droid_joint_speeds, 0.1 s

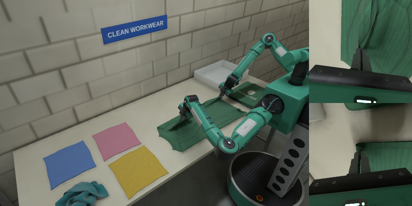R joints 127 -3 -130 108 -88 46 15, 528 61 49, 38 2 -92, -92 -1 -38, 4. L joints 112 102 -103 118 84 -79 -73, 451 561 110, 38 0 -92, -92 0 -38, 2. Torso joints 508. Base. Camera -368 1295 1025, 69 -43 -58, -56 -83 -5

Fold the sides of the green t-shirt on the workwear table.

[-0.05, 0.03, 0.09, 0.15, -0.37, 0.16, 0.37, 0.96, -0.06, 0.40, -0.06, 0.32, -0.17, 0.20, -0.02, 0.97, -0.018, 0.000, 0.000, 0.00]
